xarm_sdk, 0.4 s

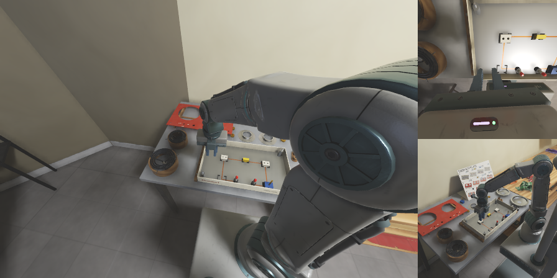R 351 213 145, -1 1 -100, 8 -100 -1, 20. Base. Camera 1 164 633, 65 11 -75, 17 -99 0
arm.set_servo_cartesian([351.4, 213.0, 144.9, -179.5, 0.3, 4.8])
arm.set_gripper_position(155)
base.move(0.0, 0.0, 0.0)

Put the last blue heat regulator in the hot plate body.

arm.set_servo_cartesian([369.9, 205.8, 142.8, -179.5, 0.3, 0.8])
arm.set_gripper_position(403)
base.move(-0.2, 0.0, 0.0)
